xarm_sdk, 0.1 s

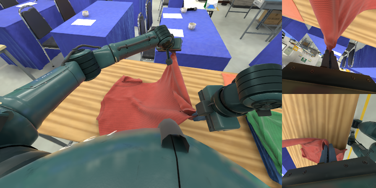R 311 -132 1068, 20 12 -97, -94 -26 -22, 3. L 694 -37 1074, 69 -32 -64, 19 95 -27, 4. Base. Head 12 52. Camera 103 16 1414, 60 13 -79, 21 -98 0
right.set_servo_cartesian([311.4, -131.7, 1068.1, -167.1, 3.5, -73.6])
right.set_gripper_position(20)
left.set_servo_cartesian([694.4, -37.0, 1074.0, -157.6, 45.8, -174.8])
left.set_gripper_position(28)
base.move(0.0, 0.0, 0.0)
head.move(12.1, 52.0)

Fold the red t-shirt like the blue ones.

right.set_servo_cartesian([311.3, -131.7, 1059.4, -167.2, 3.5, -73.7])
right.set_gripper_position(0)
left.set_servo_cartesian([694.3, -37.0, 1065.5, -157.7, 45.9, -174.9])
left.set_gripper_position(0)
base.move(0.0, 0.1, 0.0)
